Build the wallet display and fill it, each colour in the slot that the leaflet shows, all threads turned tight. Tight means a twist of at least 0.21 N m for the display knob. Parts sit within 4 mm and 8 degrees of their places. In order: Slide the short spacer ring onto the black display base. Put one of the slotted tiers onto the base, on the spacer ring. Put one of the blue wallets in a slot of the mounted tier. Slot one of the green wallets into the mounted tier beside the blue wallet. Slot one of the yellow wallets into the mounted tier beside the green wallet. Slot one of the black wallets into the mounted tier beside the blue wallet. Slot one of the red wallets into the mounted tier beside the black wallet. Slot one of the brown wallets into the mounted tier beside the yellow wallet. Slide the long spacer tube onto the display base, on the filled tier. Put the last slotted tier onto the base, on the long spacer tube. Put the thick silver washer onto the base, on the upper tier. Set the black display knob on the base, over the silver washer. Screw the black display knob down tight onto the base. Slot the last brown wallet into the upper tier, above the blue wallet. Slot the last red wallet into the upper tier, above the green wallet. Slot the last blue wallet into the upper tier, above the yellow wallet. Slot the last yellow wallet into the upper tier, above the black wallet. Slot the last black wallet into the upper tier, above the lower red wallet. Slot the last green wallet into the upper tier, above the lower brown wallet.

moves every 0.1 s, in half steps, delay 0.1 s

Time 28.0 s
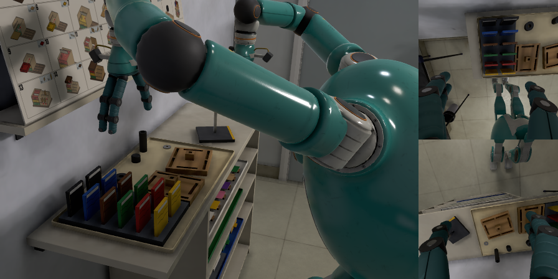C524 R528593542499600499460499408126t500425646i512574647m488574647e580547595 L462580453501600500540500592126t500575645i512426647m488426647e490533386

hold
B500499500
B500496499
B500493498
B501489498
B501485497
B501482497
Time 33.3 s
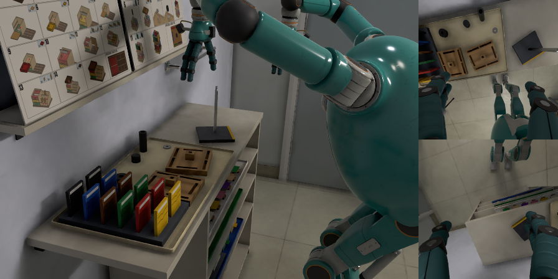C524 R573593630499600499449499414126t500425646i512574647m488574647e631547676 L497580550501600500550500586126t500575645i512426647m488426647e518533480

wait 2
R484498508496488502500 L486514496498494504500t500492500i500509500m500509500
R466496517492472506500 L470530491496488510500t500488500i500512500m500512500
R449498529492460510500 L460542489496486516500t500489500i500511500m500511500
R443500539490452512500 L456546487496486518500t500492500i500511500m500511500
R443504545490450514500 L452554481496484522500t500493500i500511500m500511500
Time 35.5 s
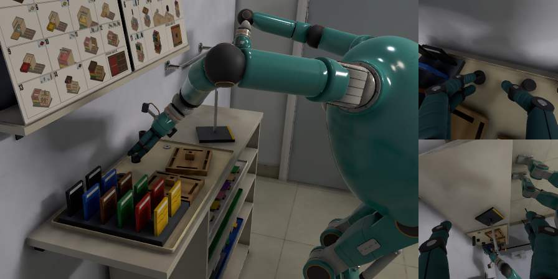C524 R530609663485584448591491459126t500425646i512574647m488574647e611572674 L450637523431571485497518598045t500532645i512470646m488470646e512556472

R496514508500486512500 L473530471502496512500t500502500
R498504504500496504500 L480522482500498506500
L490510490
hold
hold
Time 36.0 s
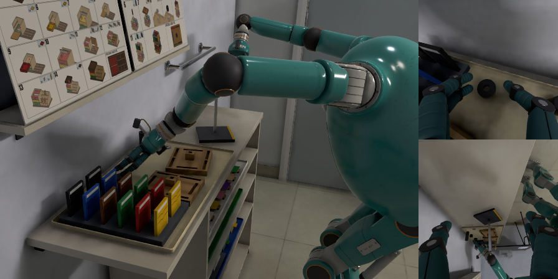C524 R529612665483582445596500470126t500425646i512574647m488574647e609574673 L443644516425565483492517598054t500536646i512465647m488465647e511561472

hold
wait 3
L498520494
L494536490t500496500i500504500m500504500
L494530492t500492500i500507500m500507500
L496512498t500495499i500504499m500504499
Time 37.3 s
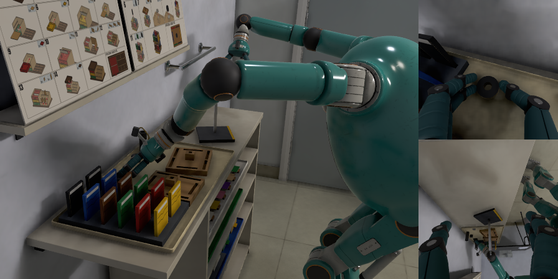C524 R529612665483582445596500470126t500425646i512574647m488574647e609574673 L442650514425565483492517598036t500527645i512474647m488473647e510564473

Lt500489497i500508498m500509498
L500496500t500485495i500511497m500512497
L500492500t500488496
L500480502t500489497i500505499m500513497
L502468508t500492498i500500501m500512497
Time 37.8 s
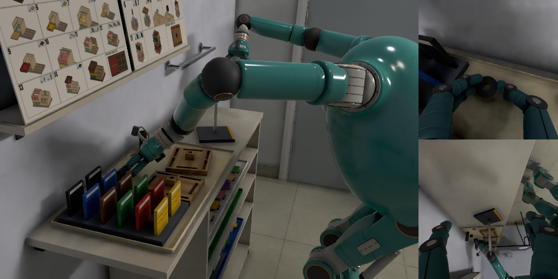C524 R529612665483582445596500470126t500425646i512574647m488574647e609574673 L442649514425565483493517598027t500522644i512484644m488473647e510564472

L511458530502504500500t500494499i500498501m500510498
L523454554504508498500t500497499i500496501m500508498e500476508
Re500496500 L536452579504512496500t500498500i500495501m500507499e498472522
L548450595502514494500t500499500m500506499e493474536
L556452597500516494500i500497501m500505499e493478538
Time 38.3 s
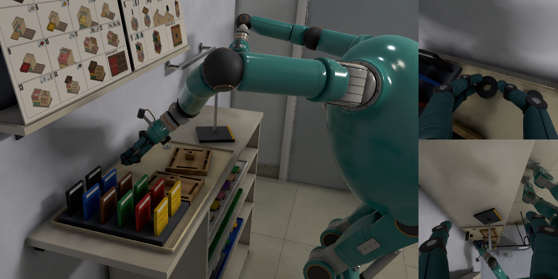C524 R529611665483582445595500470126t500425646i512574647m488574647e609573673 L447638526425566489498514599030t500524645i512481645m488473647e511558474

L560448595500516494500i500498501e495472540
L566452589496514494500
L570448587494514494500i500499500
L572446586494514496500t500498499i500499500
L572446584494514498500e501468564
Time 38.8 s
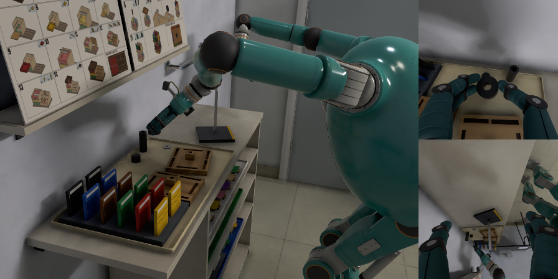C524 R529611665483582445596500470126t500425646i512574647m488574647e609574673 L464624552429570498513516598032t500525646i512478646m488474647e509551486

L568442583494514500500e505464568
L568440583496514502500t500495499i500501500m500506499e509466570
L568446585500516504500t500494499i500503500m500507499e511470564
L568448587502518504500e515470564
L572454588504520504500m500506499
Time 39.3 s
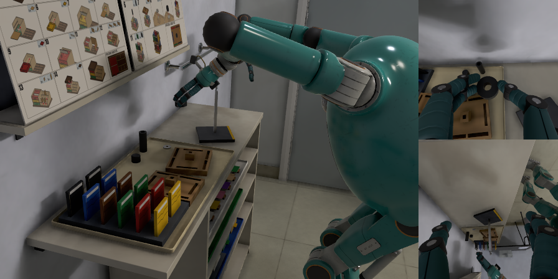C524 R529612665483582445596500470126t500425646i512574647m488574647e609574673 L483609575428569506527520594030t500524645i512479646m488475647e511542504

L576462586506520506500t500497500i500499500m500505499
L580472584506522506500t500499500i500498500m500504499
L580480580506524504500
L569492563504520502500i500498500m500503499e521488552
L551502547504514500500t500499499e517494542
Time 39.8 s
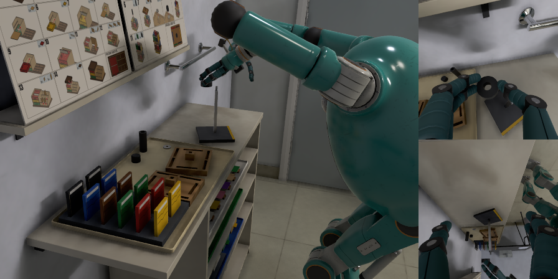C524 R529612665483582445596500470126t500425646i512574647m488574647e609574673 L504599599428565523544518588031t500524646i512479646m488474647e516538521

L527504525502508500500
hold
L500500500
Lt500496499i500501500m500504499
Lt500494499i500502500m500505499
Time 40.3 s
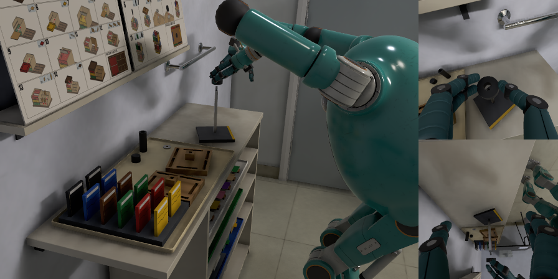C524 R529612665483582445595500470126t500425646i512574647m488574647e609574673 L511599605429564529550517585032t500525645i512478646m488475647e518537527

hold
Lt500496499
Lt500498499m500504499
Lt500499500i500499500
Li500498500m500503499
Lt500499500
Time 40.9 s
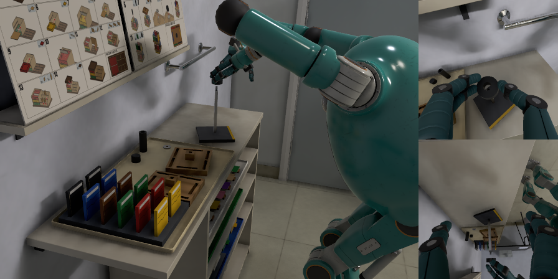C524 R529612665483582445596500470126t500425646i512574647m488574647e609574673 L511599605429565529550517585031t500525646i512479646m488475647e518537527

L498506498498498502500
L498514496494498504500m500502500
L498520498
L498522500
L500526500
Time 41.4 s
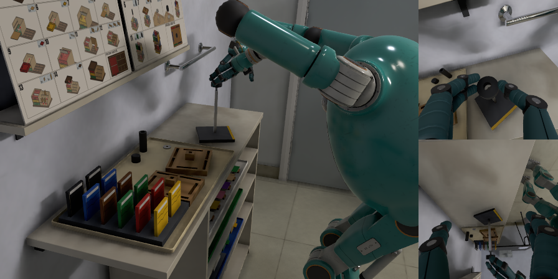C524 R529612665483582445596500470126t500425646i512574647m488574647e609574673 L510602605428564527549520585032t500525646i512477646m488474647e518538529

L500532500i500499500
L500542500
L500554500
L500570498
L500580500
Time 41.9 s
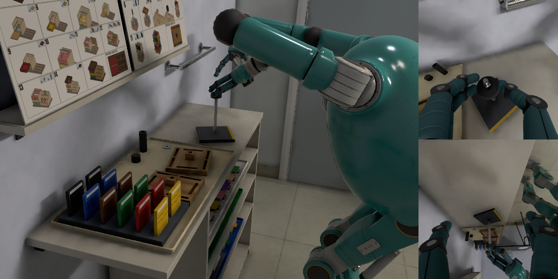C524 R529612665483582445596500470126t500425646i512574647m488574647e609574673 L510614605428564527549520585032t500525646i512477646m488475647e517545532

L500586500e498548524
L500588500m500503499
L500586500i500501500
L500582500
L500568500t500497499
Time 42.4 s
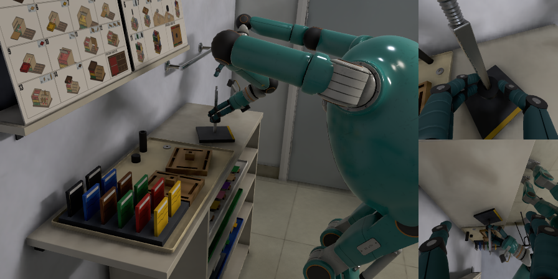C524 R529612665483582445596500470126t500425646i512574647m488574647e609574673 L510637605428564526549520585032t500525646i512477646m488475647e516559538

L500550500t500498500m500502500
L502526500t500499500m500501500
L500510500t500501500i500499500m500499500
Lt500502500i500497500m500498500
Lt500504500i500495500m500497500
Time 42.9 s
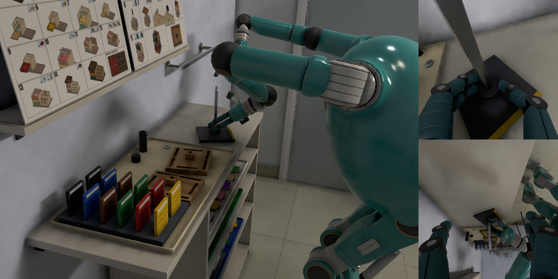C524 R529611665483582445596500470126t500425646i512574647m488574647e609574673 L510647605428564527549520585033t500526646i512477646m488474647e516567540

Lt500505500i500495500m500496500
Lt500510500i500492501m500493500
Lt500510500
Lt500509499i500495500
hold
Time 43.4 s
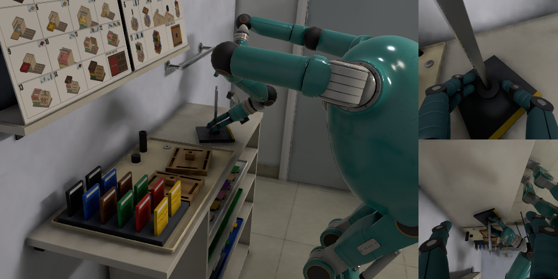C524 R529611665483582445596500470126t500425646i512574647m488574647e609574673 L510646605428564527549520585050t500534646i512468647m488467647e516567540

L510498496t500505500
L530490489
L540482481500498500500t500501500e506486508
L537478471498496500500t500497500e504482504
L517480452496494502500t500495500i500504500m500504500e492480486
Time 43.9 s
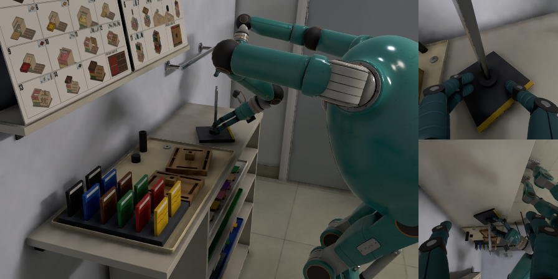C524 R529611665483582445596500470126t500425646i512574647m488574647e609574673 L516644602428564526548520585056t500539645i512466647m488466647e517566541

L482484424492490502500e477478456
L454486403492488500500t500495500e469472431
L446488395496490498500t500495500
L444488393500492498500t500499500i500501500m500502500
L442484393504492500500t500495499i500505499m500506499
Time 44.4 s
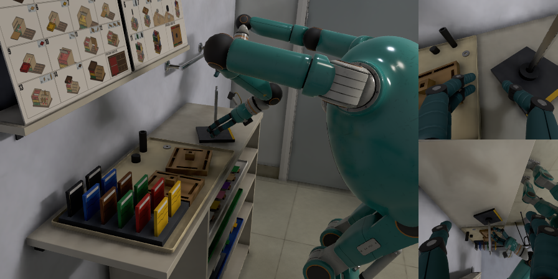C524 R529612665483582445596500470126t500425646i512574647m488574647e609574673 L509640578426565517541523588045t500532645i512470647m488470647e511560527

L442486393504490502500t500498500i500501500m500502500e484480382
L446488395504486506500i500499500m500499500e494482396
L454494407504484508500e500492416
L464504425502486508500e501504438
R500500500 L475506451500490506500
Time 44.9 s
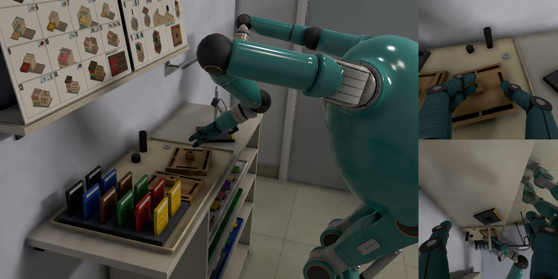C524 R529612665483582445595500470126t500425646i512574647m488574647e609574673 L495637550422562512530521593042t500530645i512471646m488471647e507555497

L488504478
hold
hold
hold
hold
hold
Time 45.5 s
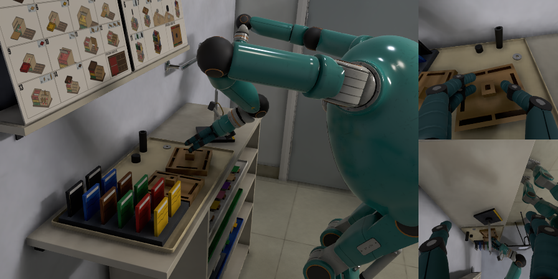C524 R529612665483582445596500470126t500425646i512574647m488574647e609574673 L493637546421560509527522594043t500530645i512471646m488471647e507556492

hold
L496514498500498500500
L492526496
L490530496
L492528500t500496500i500504500m500504500
L494520500t500489500i500511500m500512500
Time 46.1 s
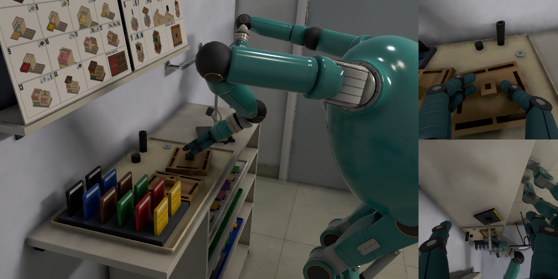C524 R529612665483582445596500470126t500425646i512574647m488574647e609574673 L491643545420560508526522594042t500530645i512471646m488471647e507559493

L498510500t500489500i500511500
L500504500t500497499i500503499m500503499
L500502500t500489496i500508497m500509497
Lt500480492i500514495m500516494
Lt500476489i500518493m500520492
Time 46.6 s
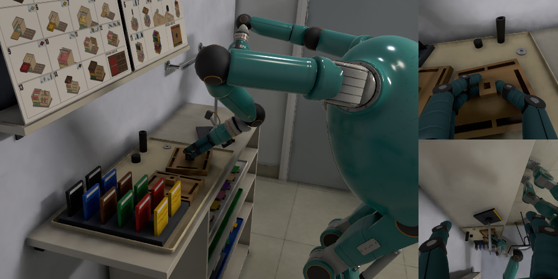C524 R529612665483582445596500470126t500425646i512574647m488574647e609574673 L491645545421560508526522594021t500519644i512483645m488480646e506561493

Lt500479490i500512495m500521492
Lt500479490i500510496m500524491
Lt500480491i500509497m500523491
Lt500481492m500523492
L500496500i500507497
L500492500t500482492i500506497m500522492
L500480502t500484493m500520493
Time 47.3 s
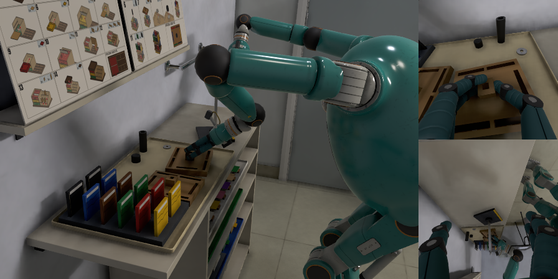C524 R529612665483582445596500470126t500425646i512574647m488574647e609574673 L491644545421560508526522594015t500516644i512490644m488479646e506561493

L500464506t500490496i500501499m500514495
L497444528502502502500t500491497m500515495e506462506
L497428552502502504500t500492497i500500499m500516495e507452524
L496418574502502506500t500490496i500502499m500517494e509456544
L494414586500498508500t500488496m500518494e511454560
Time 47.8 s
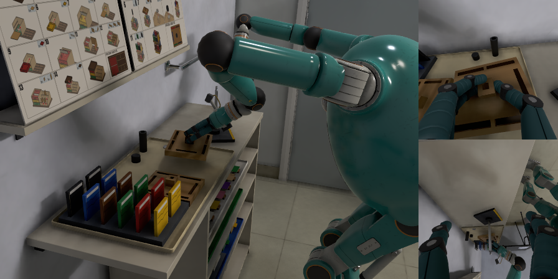C524 R529611665483582445595500470126t500425646i512574647m488574647e609573673 L490631553420559510527521594016t500517644i512490643m488479647e508553495

L494408590500492508500t500488495i500503499m500519494e516454574
L494404592502486506500t500487495i500504499
L500406590504480504500
L508408588504476502500t500488496i500503499m500517495
L526412591504476498500t500489497i500502499m500515496
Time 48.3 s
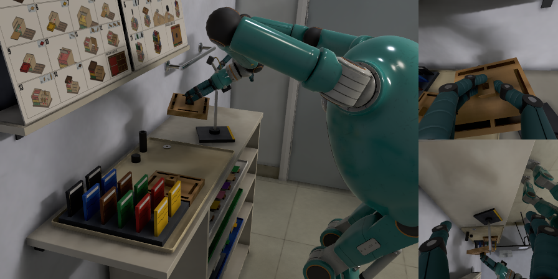C524 R529612665483582445596500470126t500425646i512574647m488574647e609574673 L489606577416554500514521597015t500517644i512490644m488479647e512542513

L546424591502478494500t500491497i500501499m500514496e552466601
L568450587500484492500t500492497i500500499m500513496e564462601
L580476582498492492500t500494498i500499500m500511497e564478595
L573500564496500494500t500496499i500498501m500510497e546500573
L555518541496504496500t500497499i500497501e535504551
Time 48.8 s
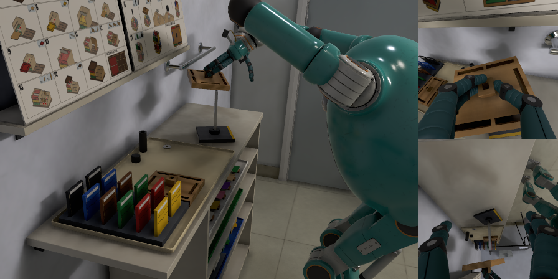C524 R529612665483582445596500470126t500425646i512574647m488574647e609574673 L505592601420559488500521598016t500517645i512490644m488479647e526533540

L528514521m500509497e521496524
L508504506t500497499i500497501
Lm500509497
Lt500494498i500501500m500510497
hold
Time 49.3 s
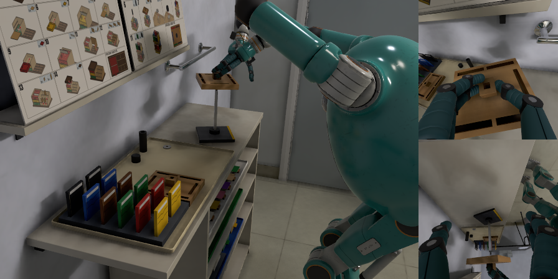C524 R529612665483582445596500470126t500425646i512574647m488574647e609574673 L510594605421560488502522598019t500519646i512486645m488480647e531534547

Lt500492497i500502499m500511497
L502498500500500498500
Lt500493498m500510497
L500500500
hold
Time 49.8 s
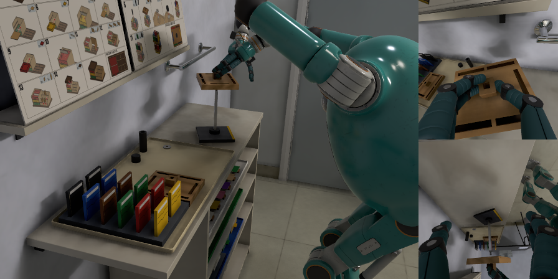C524 R529612665483582445596500470126t500425646i512574647m488574647e609574673 L510594605421560489502522598018t500519645i512488644m488480647e531534546

hold
L500504502t500494498m500509497
L502512504500502502500i500499501
L502516504
L502518502
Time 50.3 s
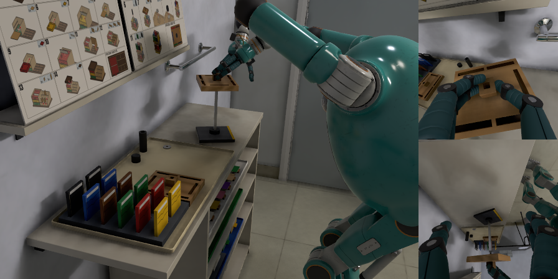C524 R529612665483582445596500470126t500425646i512574647m488574647e609574673 L510596605421560489503522598018t500519646i512487645m488480647e531535547

L500524500t500495498m500508498
L500530500
L500536500i500499500
L502544500t500496499
L502560500t500495499m500509497
